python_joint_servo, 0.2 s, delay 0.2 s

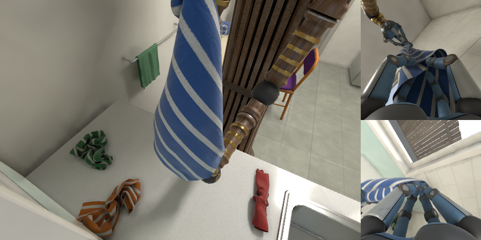R joints -21 54 -22 122 -16 -116 94, 695 97 1651, 90 13 -42, 26 -93 26, 0, tips 0 -11 181, 9 3 183, -4 8 183, -11 -5 181. L joints -34 17 36 66 159 -85 -100, 705 100 1351, 25 -18 95, 11 -97 -22, 44, tips 0 32 179, 32 0 179, 0 -32 179, -31 0 179. Torso joints 637. Camera 936 250 1701, -53 -40 -75, -61 79 0
right.servo_j([-0.366, 0.947, -0.380, 2.128, -0.285, -2.018, 1.633])
right.gripper.move(0.000)
right.move_thumb(0.000, -0.011, 0.181)
right.move_index(0.009, 0.003, 0.183)
right.move_middle(-0.004, 0.008, 0.183)
right.move_ring(-0.011, -0.005, 0.181)
left.servo_j([-0.594, 0.303, 0.623, 1.146, 2.783, -1.489, -1.742])
left.gripper.move(0.044)
left.move_thumb(0.000, 0.032, 0.179)
left.move_index(0.032, 0.000, 0.179)
left.move_middle(0.000, -0.032, 0.179)
left.move_ring(-0.031, 0.000, 0.179)
torso.move(0.637)

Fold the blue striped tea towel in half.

right.servo_j([-0.366, 0.947, -0.380, 2.129, -0.286, -2.019, 1.635])
right.move_thumb(0.000, 0.015, 0.165)
right.move_index(-0.029, 0.000, 0.158)
right.move_middle(0.000, -0.030, 0.158)
right.move_ring(0.024, 0.000, 0.157)
left.gripper.move(0.043)
left.move_thumb(0.000, 0.031, 0.179)
left.move_ring(-0.032, 0.000, 0.179)
